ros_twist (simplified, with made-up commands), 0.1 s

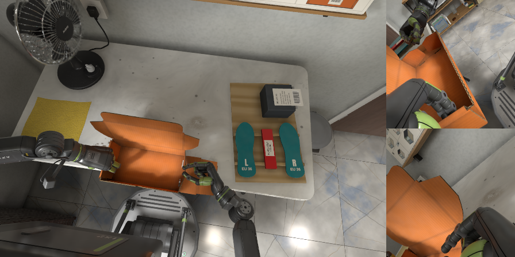R 285 -154 88, 1 99 -10, 100 -2 -5, 0, tips 13 35 122, 20 53 125, 6 44 66, -10 42 58, -22 41 53. L 262 129 39, -1 0 -100, 0 100 0, 15, tips 15 -29 124, 23 -58 124, 6 -59 125, -11 -43 56, -22 -41 51. Base. Camera 173 -187 809, 35 4 -94, 14 -99 1

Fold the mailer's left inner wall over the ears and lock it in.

right_twist: {linear: {x: 0.000, y: 0.000, z: 0.000}, angular: {x: 0.00, y: 0.00, z: 0.00}}
right_gripper: {position: 0.000}
right_thumb: {thumb_x: 0.032, thumb_y: 0.181, thumb_z: -0.128}
right_index: {index_x: 0.030, index_y: -0.173, index_z: -0.158}
right_middle: {middle_x: 0.000, middle_y: 0.004, middle_z: -0.012}
right_ring: {ring_x: 0.000, ring_y: 0.000, ring_z: 0.000}
right_little: {little_x: 0.000, little_y: 0.000, little_z: 0.000}
left_twist: {linear: {x: 0.011, y: -0.002, z: -0.007}, angular: {x: 0.00, y: 0.00, z: 0.00}}
left_gripper: {position: 0.000}
left_thumb: {thumb_x: 0.000, thumb_y: 0.000, thumb_z: 0.000}
left_index: {index_x: 0.000, index_y: 0.000, index_z: 0.000}
left_middle: {middle_x: 0.000, middle_y: 0.000, middle_z: 0.000}
left_ring: {ring_x: 0.000, ring_y: 0.000, ring_z: 0.000}
left_little: {little_x: 0.000, little_y: 0.000, little_z: 0.000}
cmd_vel: {linear: {x: 0.000, y: 0.000}, angular: {z: 0.00}}
